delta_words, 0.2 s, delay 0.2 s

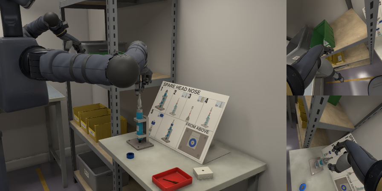R -21 268 1145, -3 100 4, 21 -3 98, 46, tips 15 16 124, 24 77 125, 7 77 125, -10 40 66, -22 39 60. L -362 144 1372, 0 100 0, -71 0 -71, 96, tips 15 12 123, 21 -106 124, 4 -106 125, -13 -107 122, -28 -104 102. Base. Camera 532, 0 25 97, 100 1 0

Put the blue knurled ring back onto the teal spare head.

R left 12 up 7 near 40 ccw 14 tipright 1 close 1t500500500m500499500r500500500l500500500 L right 0 B500500500
